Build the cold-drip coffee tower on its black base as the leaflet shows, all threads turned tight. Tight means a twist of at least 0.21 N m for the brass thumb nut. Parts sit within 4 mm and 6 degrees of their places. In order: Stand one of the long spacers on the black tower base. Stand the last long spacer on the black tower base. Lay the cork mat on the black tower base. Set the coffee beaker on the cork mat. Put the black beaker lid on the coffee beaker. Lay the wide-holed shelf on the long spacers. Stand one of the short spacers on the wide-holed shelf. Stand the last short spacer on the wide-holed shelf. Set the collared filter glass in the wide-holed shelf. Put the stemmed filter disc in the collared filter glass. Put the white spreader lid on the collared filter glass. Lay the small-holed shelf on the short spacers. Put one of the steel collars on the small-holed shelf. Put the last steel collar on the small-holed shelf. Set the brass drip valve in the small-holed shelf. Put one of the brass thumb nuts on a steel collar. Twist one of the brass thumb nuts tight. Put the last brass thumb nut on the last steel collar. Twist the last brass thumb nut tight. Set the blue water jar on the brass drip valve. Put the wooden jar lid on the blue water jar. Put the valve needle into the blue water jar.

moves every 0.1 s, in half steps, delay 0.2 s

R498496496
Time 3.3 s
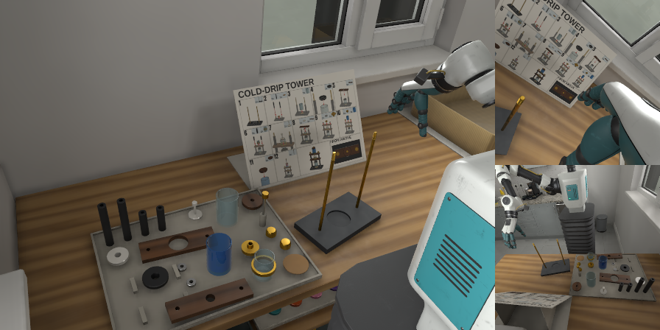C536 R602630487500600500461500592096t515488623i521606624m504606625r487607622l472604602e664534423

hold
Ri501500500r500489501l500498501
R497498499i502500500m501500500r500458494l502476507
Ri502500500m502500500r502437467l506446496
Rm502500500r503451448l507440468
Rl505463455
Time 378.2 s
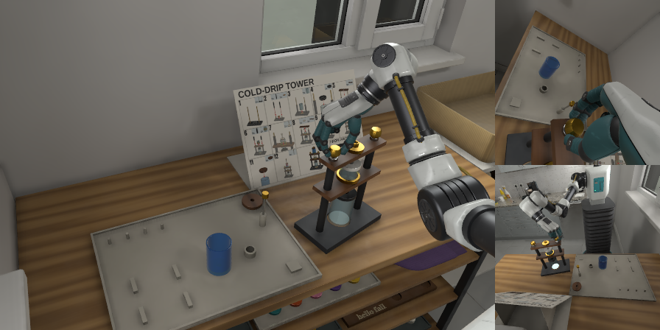C536 R553632456500600500401500489022t516528624i523565625m506565625r490540563l479539556e591618391

R501498497499590498500
R498498496500610500500t501509498i499497499m500496499r500501497l500501498
R497496495502618499500t502509498i499496500m500495499
R498496496502620499500t502510497i499495499m500494498r500501498
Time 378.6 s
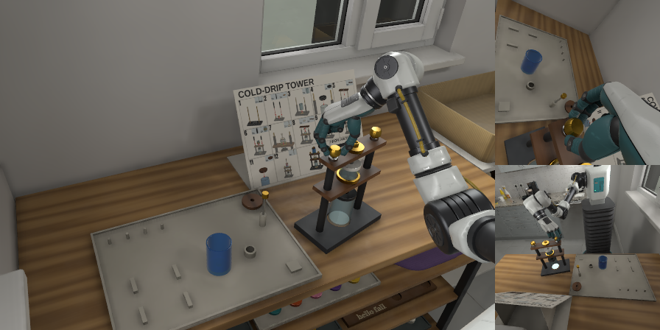C536 R553632456500600499403501524021t515528624i524565625m506565625r490540560l479539554e595624388

R496496497500618500500t503511497i499495499r500501498l500501499
R496496497500616500500
R498496496501614497500r500501499l500501499
R498496496501618497500r500501499
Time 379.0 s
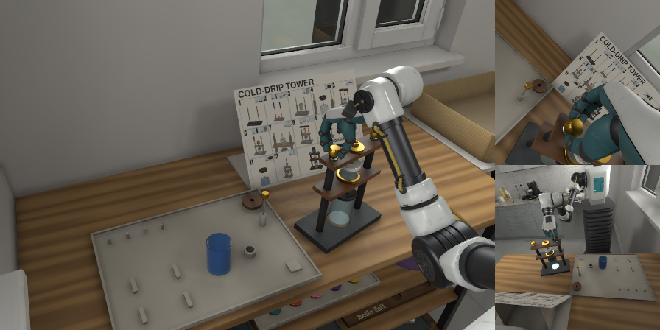C536 R553632456500600500441500581021t515529624i524565625m507564625r490541558l479540552e588635379

R498496496498622496500
R498496496498626496500
R496496497498614496500
R498496496501590497500
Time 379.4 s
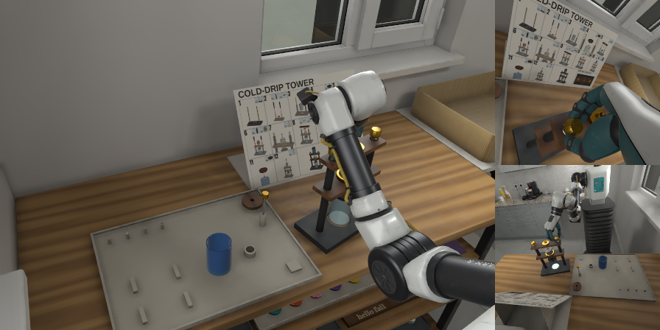C536 R553632455499600500525500597021t515528624i524564625m507564625r490542556l478542551e568635374

Rt501506499i500498499m500497499
R499496498499496498500t501500500i501500500m500499500
R499496498497444499500t500498500i500502500m500502500
R499496498498402501500t500496500i500504500m500504500
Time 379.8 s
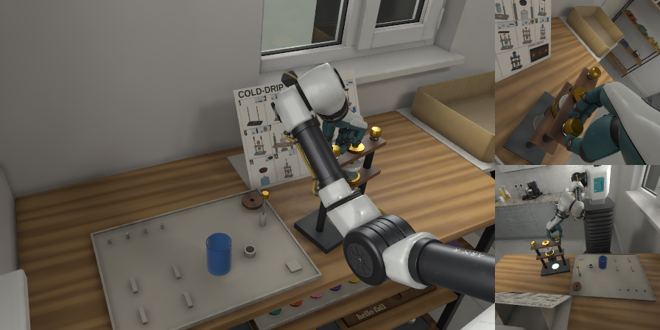C536 R553632455500600501576500565021t515528624i524564625m507564625r490542556l478542551e558627376

R499498498500380500500t500495500i499506500m500507500r500499502l500499501
R500496496500376500500r500497503l501497503
R500496496500380500500t500498500m500503500r500498506l501498505
R498496496501384502500
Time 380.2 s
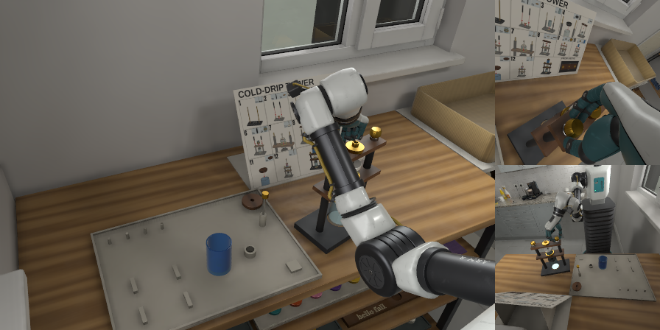C536 R553633456500600499532501595029t515524624i524569625m507568625r490542556l478541551e566634375

R498498496501384502500r500500503l500500502
R498496496499384503500r500500502l500500502
R498496496498382501500t500505500i500498500m500497500r500500504l500500504
R498494496498380501500i500496500m500495500
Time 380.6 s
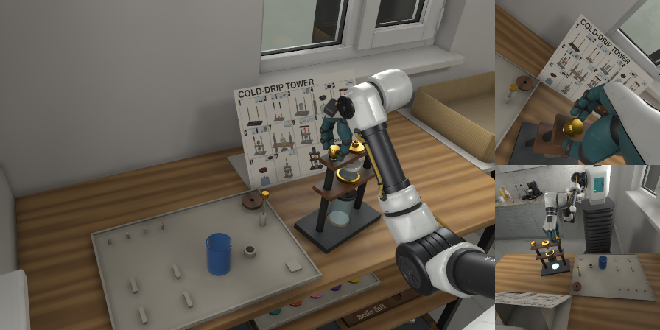C536 R552633456501600500454500589034t515522624i523571625m507571625r490540562l479539556e585636379

R500496496499378503500t500505500
R501494497497394504500t500505500i500496500m500495500
R499494498497416504500i500496500m500496500
R498494496499450503500t500499500i500496500m500501500
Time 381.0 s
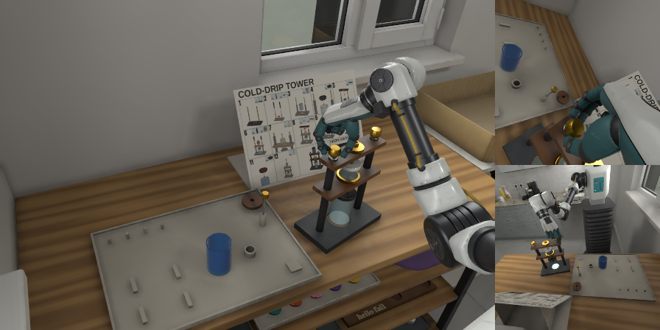C536 R552633455502600500404501530026t515526625i523568625m507567625r490540566l479539560e595626387

R497494495501476502500t500503499i501500500m500499500
Rt500509498i500499500m500497499r500500498l500500498
R500496496t500511497i499498499m500495498r500500497l501500497
Rt500509498i499498499m500497499
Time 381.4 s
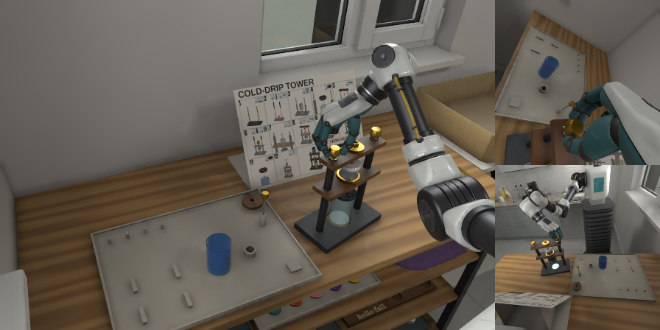C536 R552633456500600500401500489024t516526625i524565625m507566625r490540566l479539560e591618391

R498496496500508500500t500509498i500497499m499496499r500500497l501501497
R498496496500528500500r500500497
R499496498499554498500t501510497m500495498r500500497l500500498
R499496498499586498500t501511497r500500497l500500498
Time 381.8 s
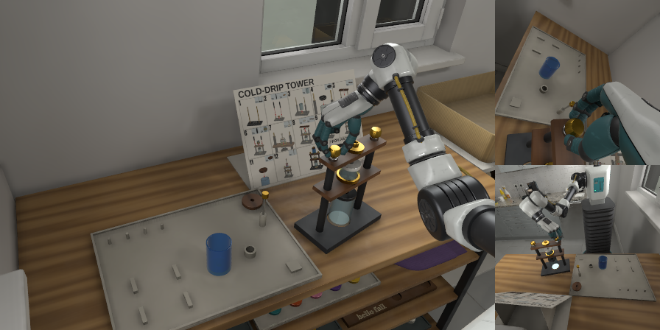C536 R553633456500600500400500490021t515528624i523565625m506565625r490540563l479539557e591618391

R498496496502610499500l500500498
R498496496502620499500i499497499r500501497l500501498
R498496496502620499500t501512497i499496499m499494498l500501498
R499496498500618500500
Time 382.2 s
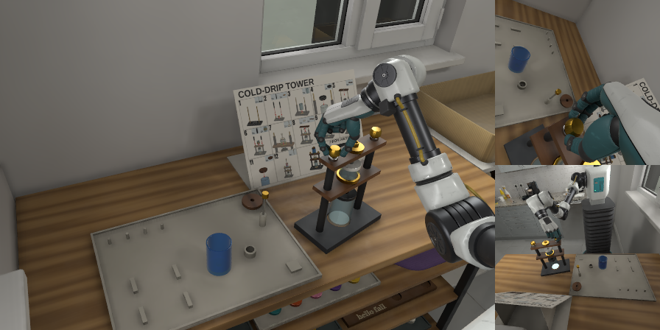C536 R553633456501600499409501540021t515529624i524565625m507565625r491540559l479540554e596628386

R499496498500616500500t502512497r499501499l500501499
R499496498499616498500l500501499
R499496498501618497500
R499496498500622496500r500501499
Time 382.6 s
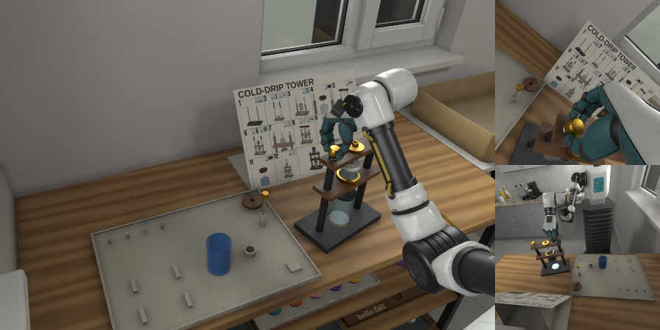C536 R552633455499600500455500590021t515529624i524565625m506564625r491541557l479541552e584637378

R498496496498626496500
R498494496498618496500
R498494496501594497500
R501494497501550497500t500507498i500498499m500497499
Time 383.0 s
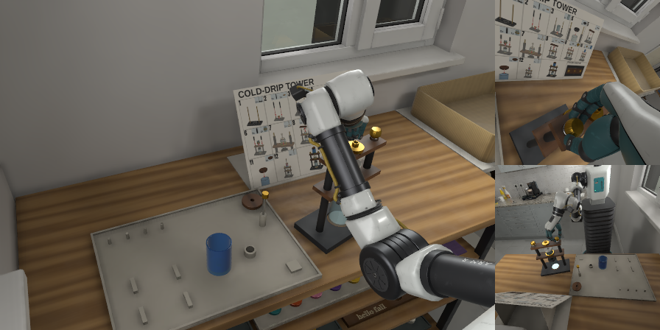C536 R552633456499600500543501590020t516528624i524564625m506564625r490542556l478542551e564633374

R501494497499498498500t500501500i500499500m500499500
R501496497497450499500t500498500i500502500m500502500
R500498496498408501500t500496500i500504500m500504500
R500498496500384500500t500495500i500506500m500506500r500499502l500499501
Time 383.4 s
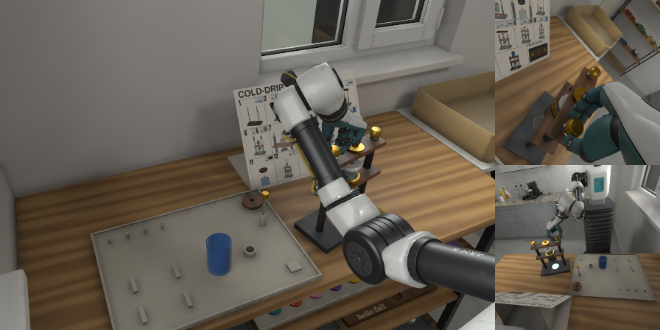C536 R552633456500600500574500567022t515528624i524565625m506564625r490542556l478542551e558628376

R498496496500376500500t500496500m500505500r500499504l500498504
R499496498500378500500t500498500l501497504
R499496498501382502500r500499506l501499505
R498498496501382502500
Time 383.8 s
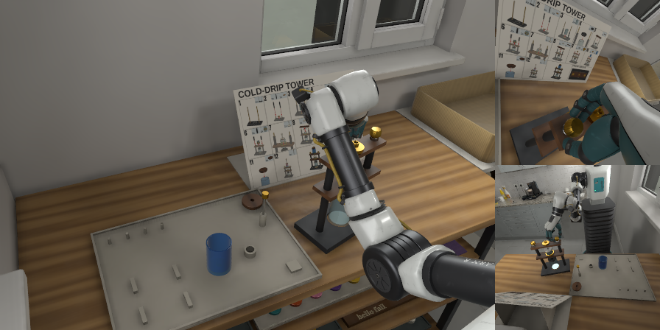C536 R553633455501600499514501599032t516523625i524570625m506570625r490541558l478541552e570636375

R497496495499384503500r500500504l500500503
R497496495498382501500t499503500i500499500m501498500r500500503l500500503
R498494496499380503500t499506500i500496500m501495500
R499496498497376504500
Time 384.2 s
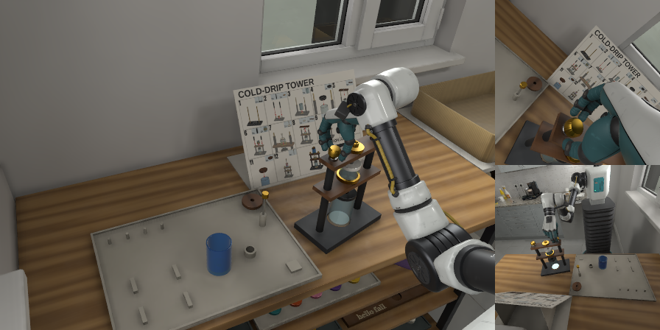C536 R553633456501600500440501580034t516522624i524571625m506571625r490540564l479539558e589635380

R499496498497390504500t500505500i500496500m500495500
R498494496499414503500t500504500i500496500m500496500
R497494495499446503500t500500499m500499500
Rt500503499i500501500m500499499
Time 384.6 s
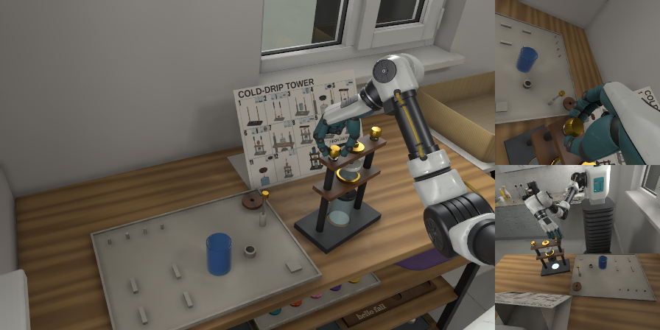C536 R553633456501600500401501513024t515527625i524567625m507566625r490540566l479539560e594622389

Rt500508498i499500500m500497499r500500499l500500499
Rt501513497i499497499m499496498r500500497l500500497
Rt501513497i499496499m499495498l501500497
R498496496502504499500m500494498r500500497
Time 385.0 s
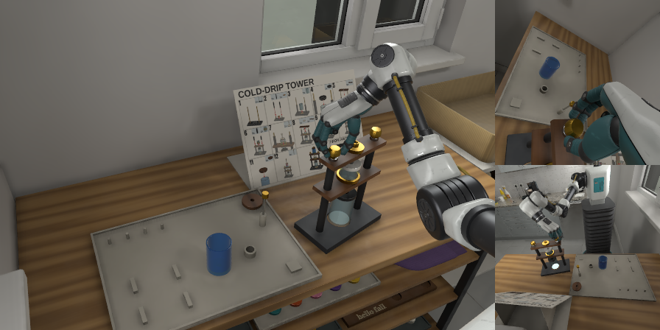C536 R552633456500600499401500489023t515527624i524566625m507565625r490540566l479539560e591617391

R498496496502524499500r500500497l501501498
R498496496500550500500l501500498
R500496496500584500500r500500497l500500498
R498496496500608500500l500500498
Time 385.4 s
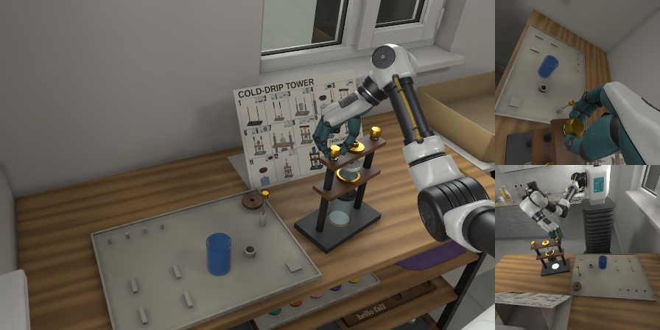C536 R553633456500600500400500495021t515528624i523565625m506564625r490540562l479540556e592619391

R498496496502620499500r500501497l500500498
R498496496502620499500
R498496496500618500500r500501498l500501498
R499496498500616500500
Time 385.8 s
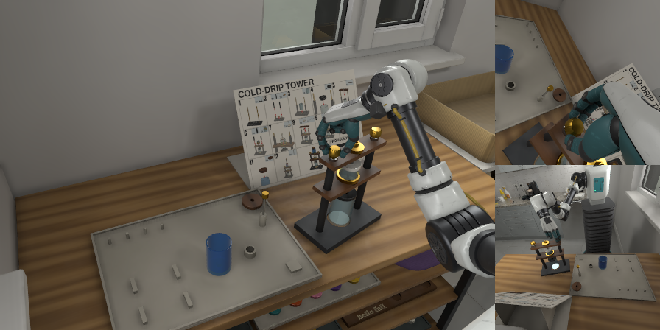C536 R553633456500600500417500556021t515529624i523565625m507565625r490540559l479540554e595630384

R499496498499614498500
R499496498499616498500r499501499l500501499
R498496496498620496500
R499496498500626496500
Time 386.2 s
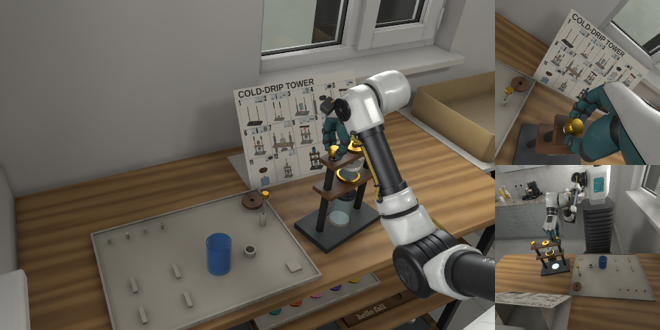C536 R553633456499600500481500598021t515529624i523565625m507564625r491541557l479541552e579637376

R499496498500620496500
R498494496500596496500
R498494496499558498500t501507499i500498500m500497499r500501500
R501494497499504498500t500501500i500499500m500499500r500501500
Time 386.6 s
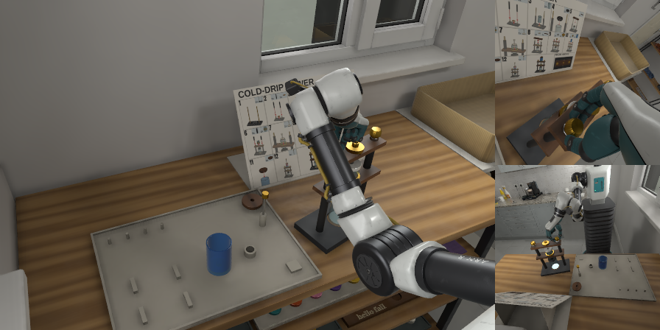C536 R552633456499600500558500581021t515528624i523565625m507564625r490542556l478542551e561631375

R501496497500454500500t500498500i500502500m500502500r500499500
R500498496500410500500t500497500i500504500m500504500r500499500
R500498496500384500500t500495500i500506500m500506500r500499501l500499501
R499496498500376500500i500503500m500505500r500499502
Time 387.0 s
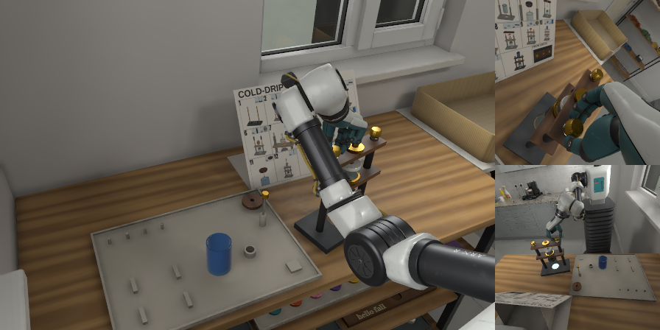C536 R552633456500600500568500574024t515527625i523566625m507565625r490542556l478542551e559629375

R499496498500378500500i500502500r500499506l501498505
R498496496500382500500t500499500l501499504
R498496496500384500500l501498504
R498496496498384501500r500500502l501499503
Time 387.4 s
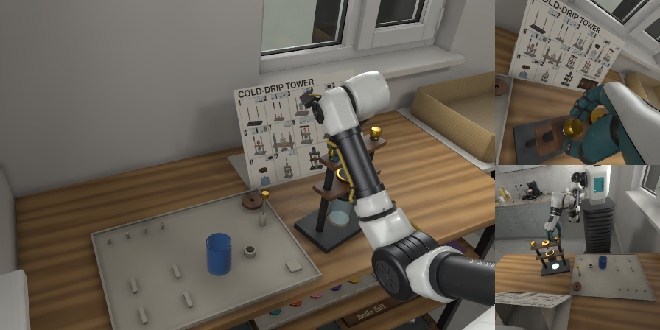C536 R553633456500600500496500600034t515522625i523571625m507571625r490540559l478540553e574637376

R498496496498382501500t500503500m500499500r500500504l500500504
R498496496497380504500t500507500i500496500m500495500
R500496496497378504500
R500494496499390503500t500506500i500496500m500495500
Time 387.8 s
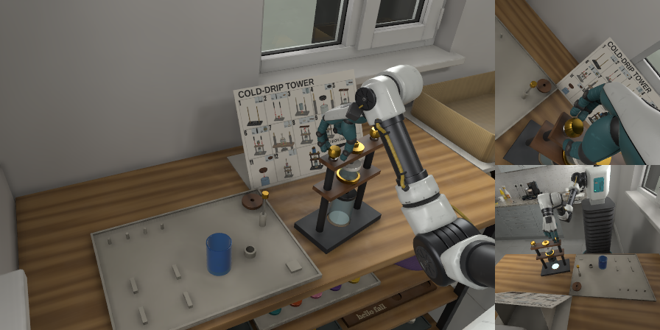C536 R552633456502600500427501568034t515522625i523571625m507571625r490540564l479539558e592632382

R498494496499412503500t500501499i500496500m500495500
R498494496499442503500i500496500m500499500
R498494496499472503500t500505499i500499500m500499499l500500499
Rt500511498i500499500m500498499r500500498l500500498
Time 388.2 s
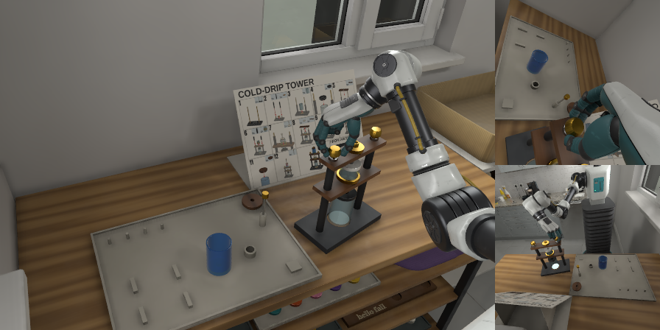C536 R553633456501600500400501502023t515528625i524566625m507566626r490540566l479539560e593620390

Rt500514497i500498499m499496498r500500497l501500497
Rt500510498r500500497
R498496496500504500500r500500497l501501497
R498496496500522500500m500496499r500500497
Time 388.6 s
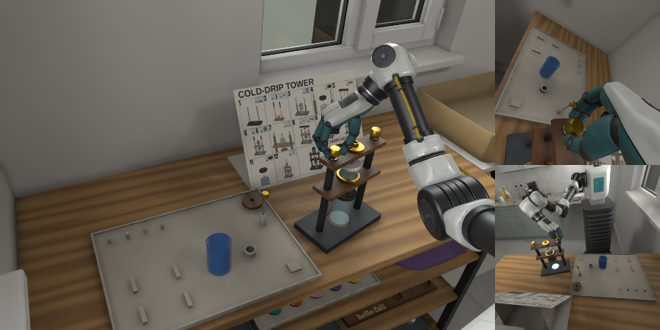C536 R553633456500600500401500489022t515529625i524566625m506566625r490540564l479539558e591618391

R498496496500548500500r500500497l500500498
R498496496501580497500r500500497l500500498
R498496496501606497500l500500498
R498496496502618499500t502510497i499497499r500501497l500501498
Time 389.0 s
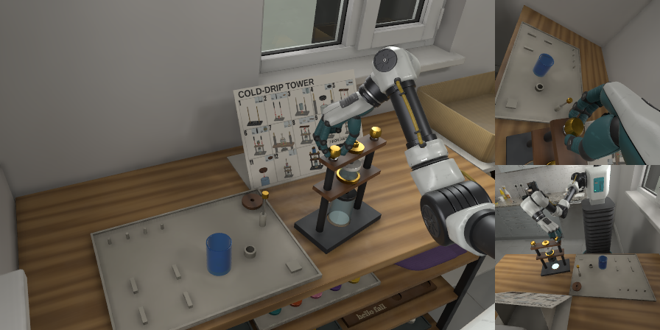C536 R553633456500600500400500504021t514529625i524565625m506565625r490540561l479540555e594621390

R496496497501618502500t502511497i499496499m500495498l500501498
R496496497501616502500t502512497
R497496499500616500500r500501499l500501499
R497496499501616497500
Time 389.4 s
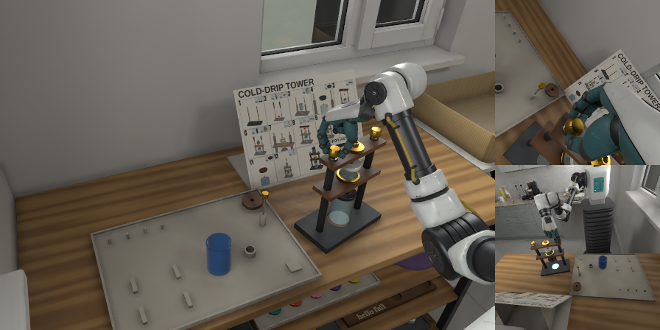C536 R553633455500600500429500570021t514529624i524565625m506565625r490541557l479541552e593633382

R499496498500618496500r499501499
R499496498498620496500
R499496498499624498500
R499496498501620497500
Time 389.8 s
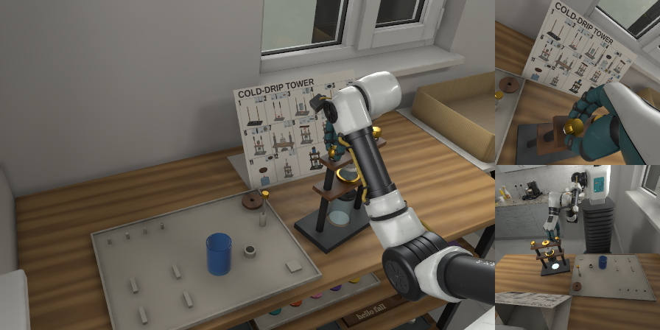C536 R552633455499600500489500599020t514529625i524565625m506564625r490542557l478542551e574637375

R499496498500598496500
R499494498500564496500t502508498i499498499m500498499r500501500
R501494497499510498500t501502500i500499500m500499500r500501500
R501496497499460498500t500498500i500502500m500501500r500499500
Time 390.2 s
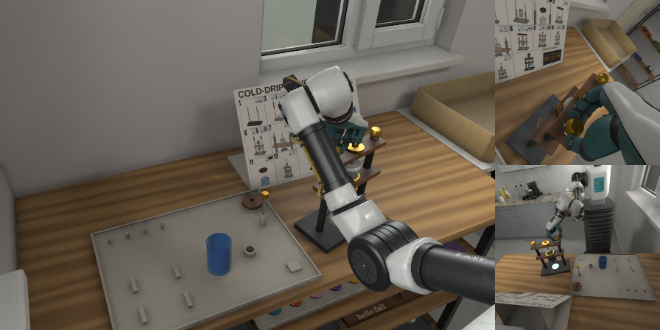C536 R552633455499600500569500573020t514529625i524565625m506565625r490542556l478542551e559629375

R501496497498412501500t500497500i500504500m500503500r500499500
R501498497498386501500t500494500i500506500m500506500r500499501l500500501
R501496497500378500500t500494499i500504500m500506500r500499502l501498503
R500498496500378500500t501497499m500503500r500499506l500499503
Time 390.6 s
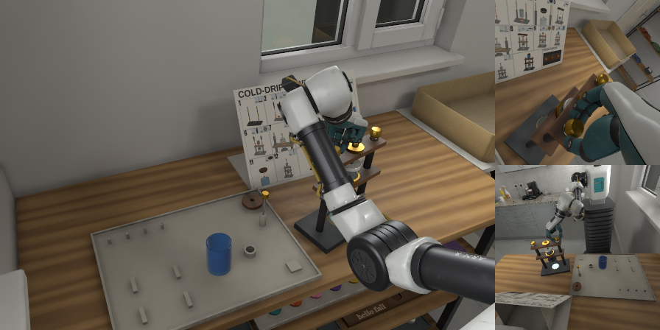C536 R552633456500600500556500583025t514526625i524567625m506566625r490542556l478542551e561631375

R498496496500382500500r500499504l501498505
R498496496500382500500t501501500
R498496496500382500500r500500502l500500503
R497498495499382503500r500500502l500500502
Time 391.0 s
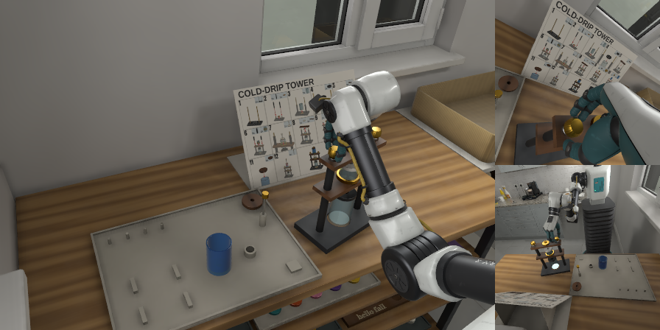C536 R553633456501600500479501598034t515522624i524570625m506571625r490540561l478540555e579637377

R498496496497380504500t500504500i500497500m500496500r500500504l500500502
R501496497496378502500
R501494497499388503500t500504500i500497500m500495500
R498494496499410503500t500503500i500497500m500495500
